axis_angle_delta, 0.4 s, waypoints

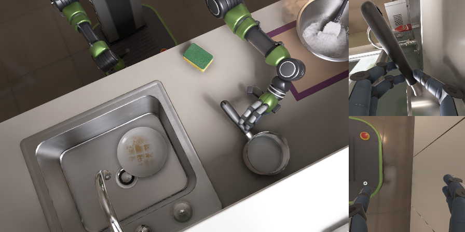R 298 -130 566, 28 36 -89, 95 5 32, 126, tips 0 -75 146, 12 74 147, -12 74 147. L 837 67 975, 25 -97 2, 27 5 -96, 18, tips 0 19 143, 12 -23 146, -12 -9 142. Camera 899 -234 1933, -21 12 -97, 51 86 0

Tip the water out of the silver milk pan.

right position: 0.0 0.0 0.0; index: 0.0 0.0 0.0; middle: 0.0 0.0 0.0
left position: 0.0 0.0 3.0; rotation: 0.10 -0.99 -0.04 0.9; gripper: 0.3; thumb: 0.0 -2.3 -1.0; index: 0.0 2.4 -0.9; middle: 0.0 0.7 -0.3
